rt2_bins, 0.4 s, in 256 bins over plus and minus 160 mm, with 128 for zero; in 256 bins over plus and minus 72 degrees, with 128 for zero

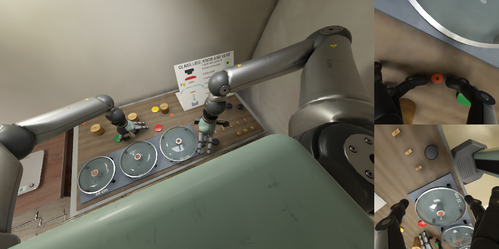R 351 -210 157, 4 8 -100, -92 40 0, 116, tips 0 -68 145, 23 103 129, 0 66 147, -23 103 129. L 567 162 14, 0 1 -100, -34 94 0, 31, tips 0 25 129, 23 -102 129, 0 -23 130, -23 -103 129. Base. Camera 116 -26 734, 47 -20 -86, -38 -92 0

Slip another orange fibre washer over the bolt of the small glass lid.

0 128 128 128 128 128 128 20 128 128 128 128 128 128 128 128 128 128 128 128 128 128 126 128 128 128 193 128 128 128 128 128 128 128 128 128 128 128 128 128 128 128
